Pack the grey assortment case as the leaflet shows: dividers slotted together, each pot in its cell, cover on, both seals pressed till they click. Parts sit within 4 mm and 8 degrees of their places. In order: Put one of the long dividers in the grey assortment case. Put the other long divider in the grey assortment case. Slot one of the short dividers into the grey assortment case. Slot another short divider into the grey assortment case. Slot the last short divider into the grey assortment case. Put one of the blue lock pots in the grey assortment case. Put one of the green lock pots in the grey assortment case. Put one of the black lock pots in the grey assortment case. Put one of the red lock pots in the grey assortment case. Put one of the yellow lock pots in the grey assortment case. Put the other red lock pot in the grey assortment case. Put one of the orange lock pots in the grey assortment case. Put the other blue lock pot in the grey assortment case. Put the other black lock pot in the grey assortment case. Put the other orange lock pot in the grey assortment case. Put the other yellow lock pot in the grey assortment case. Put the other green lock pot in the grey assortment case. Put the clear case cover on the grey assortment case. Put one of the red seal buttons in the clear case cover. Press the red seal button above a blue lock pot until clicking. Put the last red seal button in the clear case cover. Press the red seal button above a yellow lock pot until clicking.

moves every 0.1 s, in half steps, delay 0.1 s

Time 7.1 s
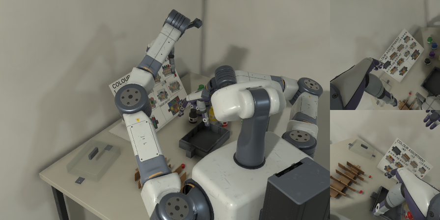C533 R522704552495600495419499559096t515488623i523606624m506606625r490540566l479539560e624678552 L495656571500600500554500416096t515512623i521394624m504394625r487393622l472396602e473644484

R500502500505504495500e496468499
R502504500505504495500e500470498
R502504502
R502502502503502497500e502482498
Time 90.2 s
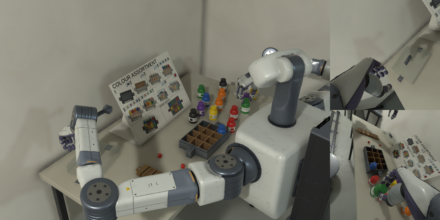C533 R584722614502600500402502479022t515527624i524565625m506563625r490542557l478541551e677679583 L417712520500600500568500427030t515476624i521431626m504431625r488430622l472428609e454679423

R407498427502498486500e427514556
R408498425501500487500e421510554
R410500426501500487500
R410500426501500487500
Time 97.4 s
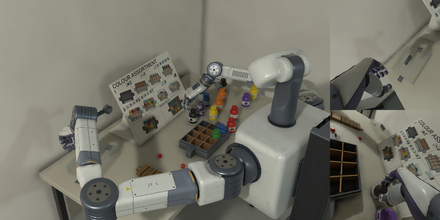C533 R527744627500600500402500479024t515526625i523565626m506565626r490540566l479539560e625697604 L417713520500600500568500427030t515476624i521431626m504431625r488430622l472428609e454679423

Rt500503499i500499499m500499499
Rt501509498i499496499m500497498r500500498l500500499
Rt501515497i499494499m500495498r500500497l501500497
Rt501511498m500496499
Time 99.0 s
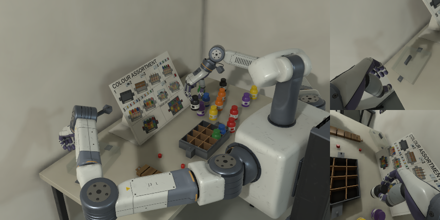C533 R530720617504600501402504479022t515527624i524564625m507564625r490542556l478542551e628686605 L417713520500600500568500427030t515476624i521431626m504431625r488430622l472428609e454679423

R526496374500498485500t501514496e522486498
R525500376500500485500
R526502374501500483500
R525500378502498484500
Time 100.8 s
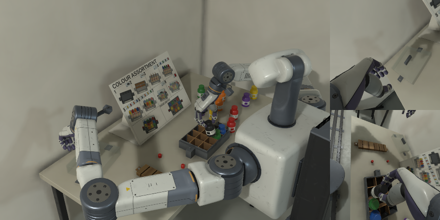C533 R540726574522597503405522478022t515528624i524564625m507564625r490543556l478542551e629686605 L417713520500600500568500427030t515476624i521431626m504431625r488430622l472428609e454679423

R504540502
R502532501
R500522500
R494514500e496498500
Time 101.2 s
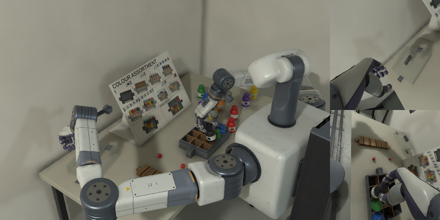C533 R540732574522597503405522478022t515528624i524564625m507564625r490543556l478542551e630688605 L417713520500600500568500427030t515476624i521431626m504431625r488430622l472428609e454679423

R488508497
R488506497
R496508498499500502500
R512516503497500512500
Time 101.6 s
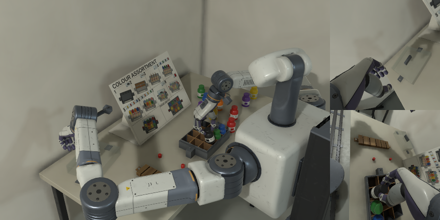C533 R539734574522597503405522478022t515528624i524564625m507564625r490543556l478542551e628688605 L417713520500600500568500427030t515476624i521431626m504431625r488430622l472428609e454679423

R523522503496500524500
R529530503495500533500
R524532504495500533500
R516528502497500523500
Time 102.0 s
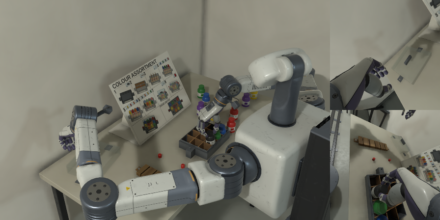C533 R542739574507600500403507477022t515528624i524564625m507564625r490543556l478542551e639690603 L417713520500600500568500427030t515476624i521431626m504431625r488430622l472428609e454679423

R506522500
R501516498
R500512500
hold
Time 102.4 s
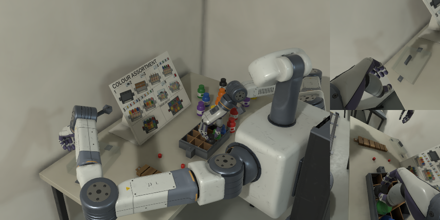C533 R543743575500600499403500477022t515528624i524564625m507564625r490543556l478542551e646693600 L417713520500600500568500427030t515476624i521431626m504431625r488430622l472428609e454679423

hold
Rt501510498i499494498m499495498
R499498502t500503499i500498499m500498499
R499492502t500499500i500501500m500501500
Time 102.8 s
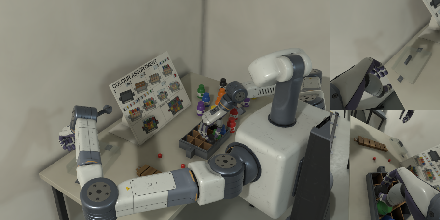C533 R543743575500600499403500477022t515527624i524564625m506564625r490543556l478542551e646693600 L417713520500600500568500427030t515476624i521431626m504431625r488430622l472428609e454679423

R499484502t500497500i500503500m500504500
R500474500t500496500i500505500m500505500
R502466505t500491500i500510500m500511500r500498504l501498503
R516458528t500494500m500508500l500499503
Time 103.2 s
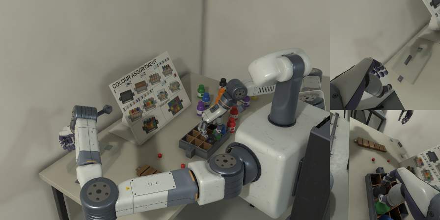C533 R543740575500600499403500477030t515523624i524568625m506569625r490543556l478542551e646692600 L417713520500600500568500427030t515476624i521431626m504431625r488430622l472428609e454679423

R533458557i500505500r500498507l501498505
R550470583r500500504l500499503
R558486600500502500500r500500502
R563498609r500500502l500500502
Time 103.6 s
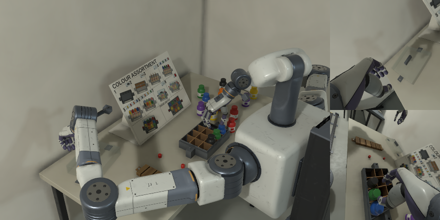C533 R550733586500600500403500477042t515518624i524575625m506576625r490541562l478540556e653688598 L417713520500600500568500427030t515476624i521431626m504431625r488430622l472428609e454679423

R563500608
R564500611r500500502
R563502608r500500502l500500502
R564502611
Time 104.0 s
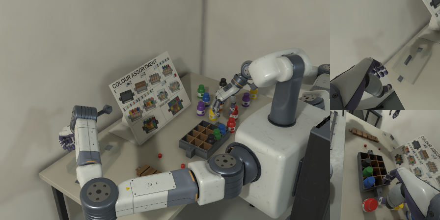C533 R562733607500600499402500478042t515518624i524575625m506576625r490541564l478540558e662685594 L417713520500600500568500427030t515476624i521431626m504431625r488430622l472428609e454679423

R563502609
R559504603r500499501
R552510589
R536520560
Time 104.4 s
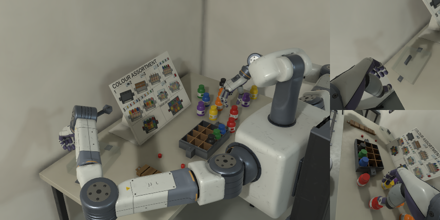C533 R574734629500600499402499478042t515518624i524575625m506576625r490540566l478540559e665685592 L417713520500600500568500427030t515476624i521431626m504431625r488430622l472428609e454679423

R517528531
R505524509
R499514502
hold
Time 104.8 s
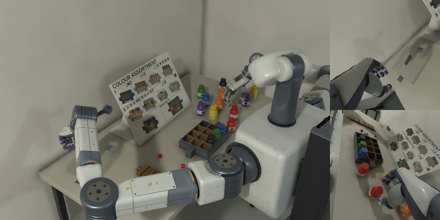C533 R577738633500600500402500478042t515518624i524575625m506576625r490540566l478540559e664686592 L417713520500600500568500427030t515476624i521431626m504431625r488430622l472428609e454679423

hold
hold
R501506498t500505500i500495500m500495500
R501512498e502492501
R501522498i500495500m500495500e503494499
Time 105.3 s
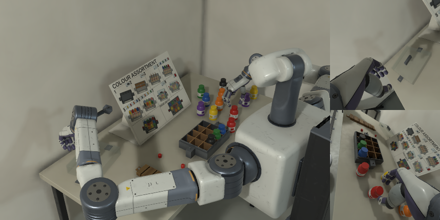C533 R577738633500600500402500478040t515519624i524574625m506575625r490540566l478540559e664686592 L417713520500600500568500427030t515476624i521431626m504431625r488430622l472428609e454679423

R500528500t500504500i500495500m500495500
R501528498i500495500m500495500
R501520498t500504500i500495500m500495500
R500510500t500504500i500495500m500495500
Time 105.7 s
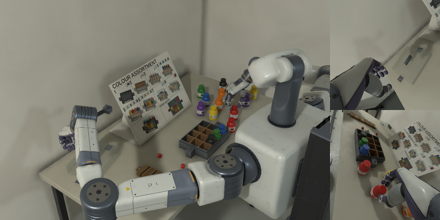C533 R577743633500600500402500478028t515524624i524567625m506568625r490540566l478540559e664686593 L417713520500600500568500427030t515476624i521431626m504431625r488430622l472428609e454679423

Rt500504500i500495500m500495500
Rt500502500i499499500m500499500
Rt501508498i499497499m500498499r500501498l501500499
Rt501514496i499495498m500496497r500500497l501500497
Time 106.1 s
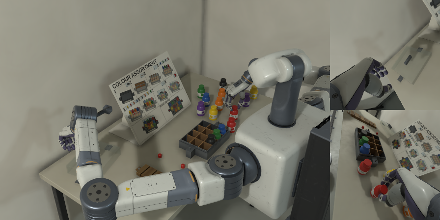C533 R577744633500600500402500478024t515525625i524564626m506564626r490540566l478540559e664686593 L417713520500600500568500427030t515476624i521431626m504431625r488430622l472428609e454679423

Rt501515496i499494498m500494497r500500497
Rt501515496i499492497m500492497r500500497
Ri499492498r500500497l501500498
Rr500500497l501500498
R500494500r500500497l500500498
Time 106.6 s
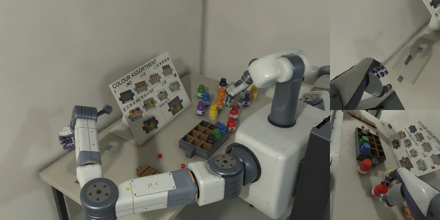C533 R577744633500600500402500478022t515527624i524564625m507564625r490540562l479540556e664686593 L417713520500600500568500427030t515476624i521431626m504431625r488430622l472428609e454679423

R500482500r500500497l500500498
R500458500
R500432500r500501498l500501498
R496410494501502498500
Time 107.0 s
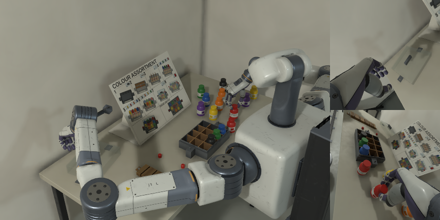C533 R577741633500600500402500478022t515527624i524564625m507564625r491540559l479540553e664686592 L417713520500600500568500427030t515476624i521431626m504431625r488430622l472428609e454679423

R489398485
R475410461502500496500m499493498r499501499l500501499
R456440434500500494500
R441472413499498491500
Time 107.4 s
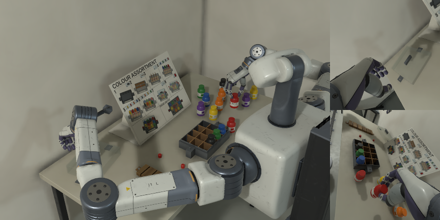C533 R574722628502600501402502479022t515527624i524564625m506564625r490541557l478541552e664683593 L417713520500600500568500427030t515476624i521431626m504431625r488430622l472428609e454679423

R434492403500500489500r500501499
R433500401502500490500
R431500400501500492500e453498524
R433500401501498492500e448498526
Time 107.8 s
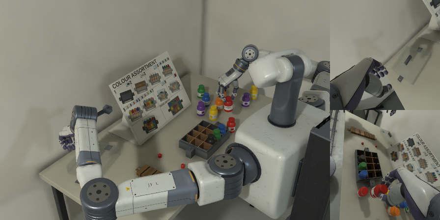C533 R564720612508600501403508479021t515527624i524564625m506564625r490542556l478542551e659683596 L417713520500600500568500427030t515476624i521431626m504431625r488430622l472428609e454679423

R433500401499498491500e438498529
R434500399499500491500
R433498401501500492500
R433500401501500492500
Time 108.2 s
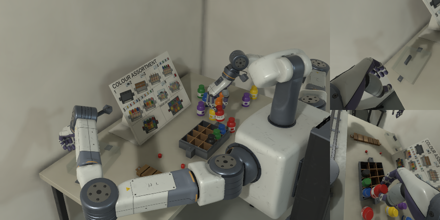C533 R550720591514599502403514478021t515527624i524564625m506564625r490542556l478542551e644683602 L417713520500600500568500427030t515476624i521431626m504431625r488430622l472428609e454679423

R433500401501500492500
R436500404499500491500
R441502413501500492500e396490511
R455506431500500494500
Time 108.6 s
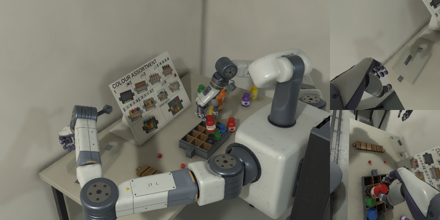C533 R539720575519598503404519478021t515527624i524564625m506564625r490542556l478542551e629683605 L417713520500600500568500427030t515476624i521431626m504431625r488430622l472428609e454679423

R473514456
R489520480
R498516495500500500500
R500510500
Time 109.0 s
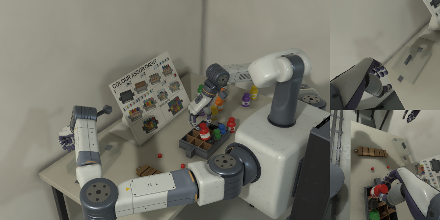C533 R532722565522597503405522478021t515527624i524564625m506564625r490542556l478542551e617683606 L417713520500600500568500427030t515476624i521431626m504431625r488430622l472428609e454679423

hold
hold
hold
hold
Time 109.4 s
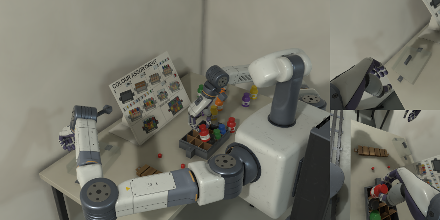C533 R532724565522597503405522478021t515527624i524564625m506564625r490542556l478542551e617684606 L417713520500600500568500427030t515476624i521431626m504431625r488430622l472428609e454679423

hold
R506516502499500502500
R509532504498500504500
R509544504
R504540502
R500532500
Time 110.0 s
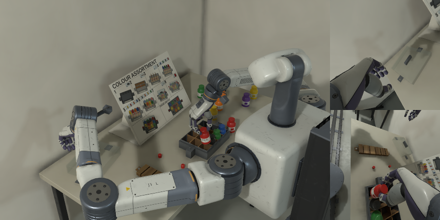C533 R534728566521598503405521478021t515527624i524564625m506564625r490542556l478542551e620686606 L417713520500600500568500427030t515476624i521431626m504431625r488430622l472428609e454679423

R498522499502500501500
R493514497
R488508497
R490506498
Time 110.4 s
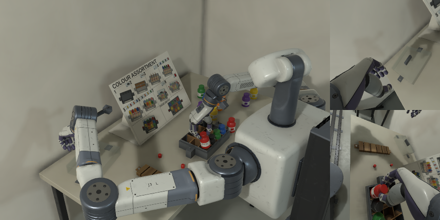C533 R533733565520598503405521478021t515527624i524564625m506564625r490542556l478542551e620689605 L417713520500600500568500427030t515476624i521431626m504431625r488430622l472428609e454679423

R497508501499500502500
R512516503497500512500i498491497r500501499
R523524503496500524500
R527530503495500533500
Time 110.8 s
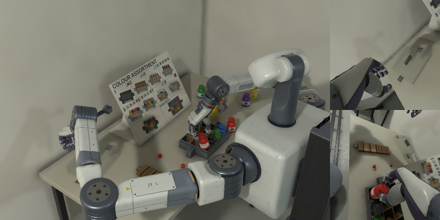C533 R532735565518598503404519478021t515527624i524564625m506564625r490542556l478542551e621690605 L417713520500600500568500427030t515476624i521431626m504431625r488430622l472428609e454679423

R524532504495500533500
R516528502497500523500
R506522500
R500516500
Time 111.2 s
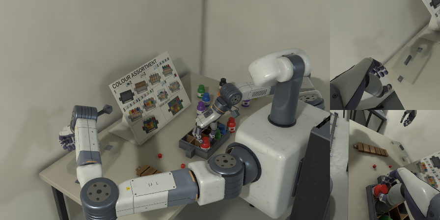C533 R536741566498600500402498478021t515527624i524564625m506563625r490543556l478542551e637695602 L417712520500600500568500427030t515476624i521431626m504431625r488430622l472428609e454679423

R498512499
R500506500
hold
hold
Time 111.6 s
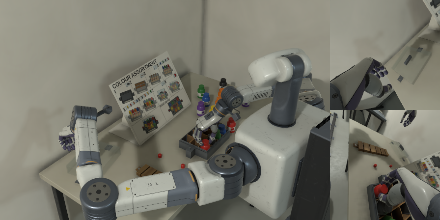C533 R536743566498600500402498478021t515527624i524564625m506563625r490543556l478542551e637696602 L417713520500600500568500427030t515476624i521431626m504431625r488430622l472428609e454679423

hold
Rt500507499i499496499m500497499
R500498500t500501500i500500501m500499500
R500492500t500498500i500502500m500502500
R500484500t500496500i500504500m500504500
R500474500t500491499i500511499m500512499r500499502l500499502
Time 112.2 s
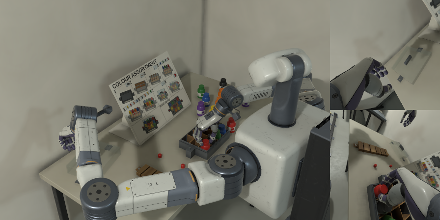C533 R536742566498600500402498478025t515525624i524566626m506565626r490543556l478542551e637696602 L417713520500600500568500427030t515476624i521431626m504431625r488430622l472428609e454679423

R504466506500502500500t500492500r500497503l500499504
R517458527500506500500t500496500i500506500m500507500r500498506l500499503
R532456552500510500500r500499504l501499505
R550470579500514500500m501500500e577466482
